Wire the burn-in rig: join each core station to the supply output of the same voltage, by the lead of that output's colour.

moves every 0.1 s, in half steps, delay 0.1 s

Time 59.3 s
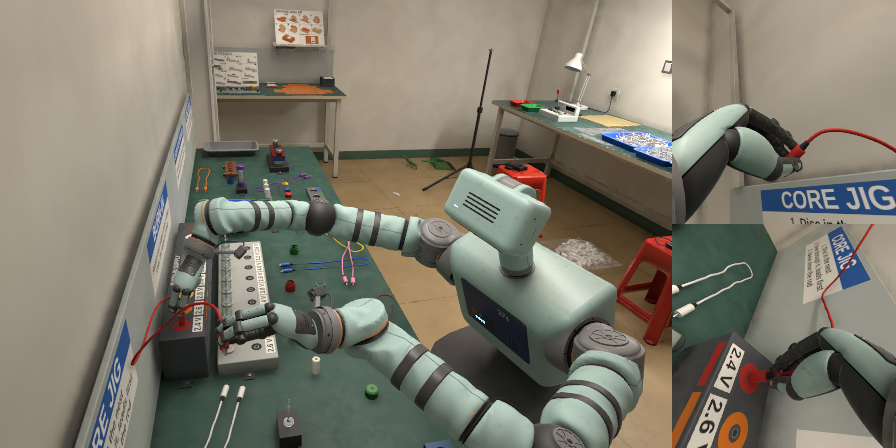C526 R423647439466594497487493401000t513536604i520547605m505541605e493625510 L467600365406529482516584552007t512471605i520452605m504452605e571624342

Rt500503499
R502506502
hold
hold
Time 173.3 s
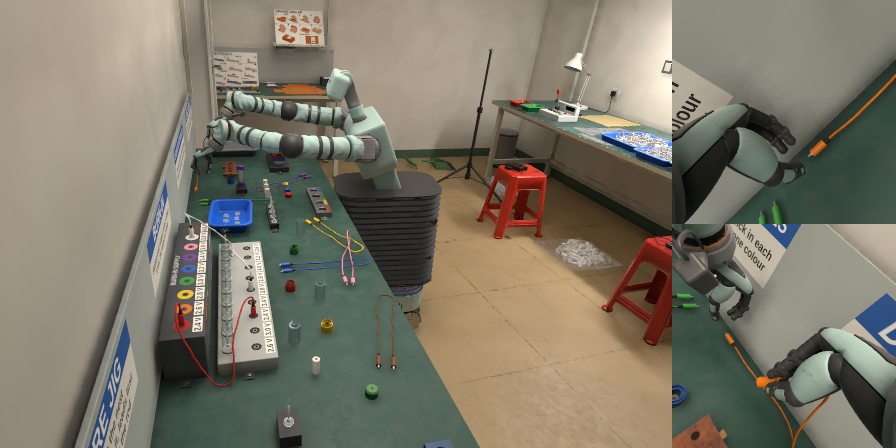C526 R374646725500598482418490444003t513528604i520542605m505546606e445624795 L369665682499600499598501522021t512477605i520444605m505444605e462624657

L502498498498500498500
R506496501
hold
hold
hold
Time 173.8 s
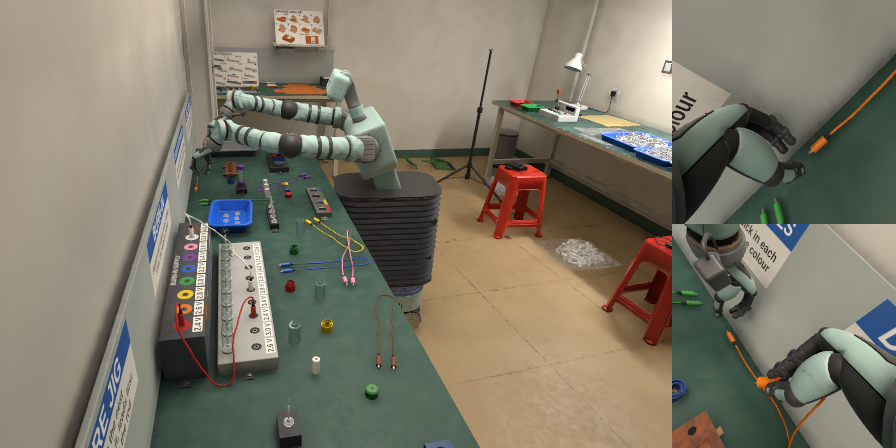C526 R374646725499599483419490443003t513528604i520542605m505546606e445623795 L369665681500600499598500522021t512477605i520444605m505444605e461625658

L506496501
R504498501
Ri499497498m500493496
hold
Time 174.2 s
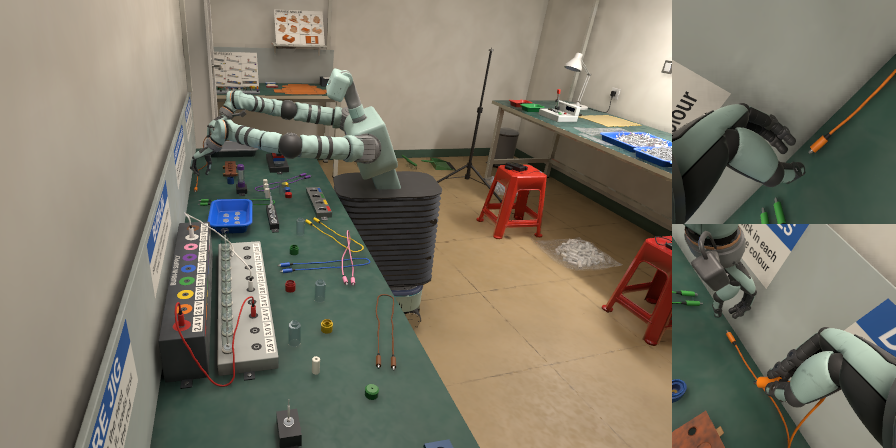C526 R374646724500599483419490443003t513528604i520542605m505546606e445623795 L369665681500600499598500522021t512477605i520444605m505444605e462624657

R504496502
hold
Lt504499500i500496501m500499500
Lt523489498i501480501m500490503
Lt539472488i502460494m500462502
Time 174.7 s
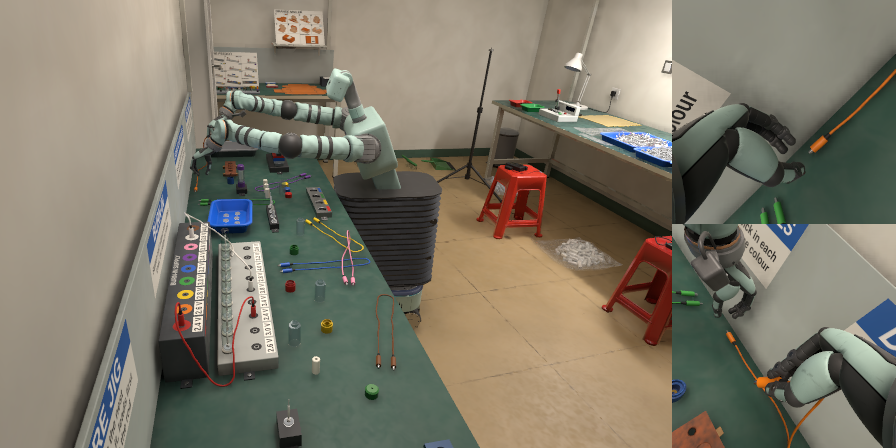C526 R374646724500599483419490443003t513527604i520542605m506546605e445623795 L369665681500600499598500522022t515477605i520441606m505443606e462624657

Lt538458474i502451483m499447493
Lt518451464i501457477m498443478
Lt497460468
Lt489476480i501477482m499468478
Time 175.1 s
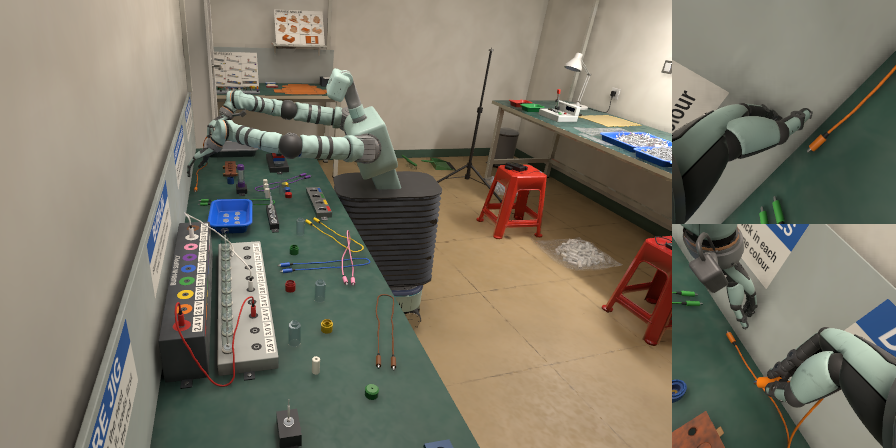C526 R375646725499599483419490443003t513527604i520542605m506546605e445623795 L371666682501600499598499521017t560430575i521400598m504401606e462625657

Lt494491492i501484487m500476484
Lt496501503i501493495m500497498
Lt494509511i502498498m500541497
Lt486514515i502506502m500567468
